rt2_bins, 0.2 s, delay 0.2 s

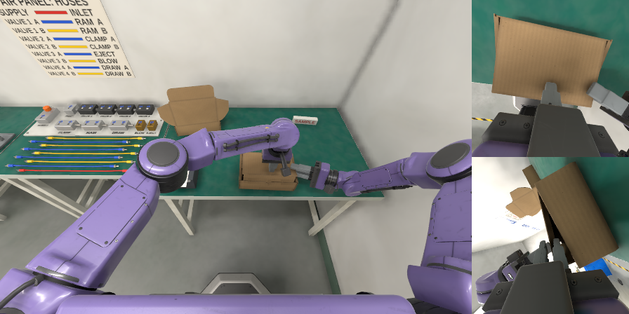R 535 -229 99, 41 90 -15, -31 -1 -95, 15. L 529 -140 117, 11 -1 -99, -5 -100 0, 0. Base. Head 0 52. Camera 125 0 700, 62 0 -79, 0 -100 0

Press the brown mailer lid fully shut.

0 122 114 130 128 128 128 217 126 128 122 128 128 128 255 128 128 128 128 128
